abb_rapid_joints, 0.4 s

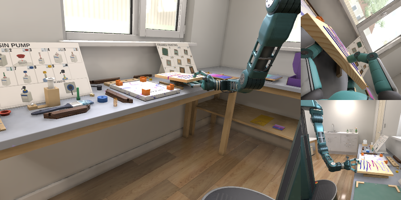R joints 64 18 60 84 -83 -43, 491 -351 849, 94 -24 25, -33 -81 48, 87, tips 0 -75 151, -2 -1 134, -67 39 152. Torso joints 590. Base. Camera 94 894 1086, 47 -83 -31, -86 -50 5
MoveAbsJ [64.2,18.4,60.3,84.3,-82.8,-42.8], vmax, fine, tool0;
g_MoveTo 86.8;
Set_thumb [0.0,-75.4,151.4];
Set_index [-2.3,-1.3,134.2];
Set_middle [-66.7,38.5,152.0];
Set_torso [590.4];
Set_base [0.0,0.0,0.0];

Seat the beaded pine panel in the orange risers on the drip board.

MoveAbsJ [64.4,18.1,60.4,90.4,-83.8,-47.7], vmax, fine, tool0;
g_MoveTo 90.2;
Set_thumb [0.0,-72.3,152.6];
Set_index [-15.3,-8.3,118.2];
Set_middle [-62.2,34.2,153.9];
Set_base [0.1,0.0,0.0];
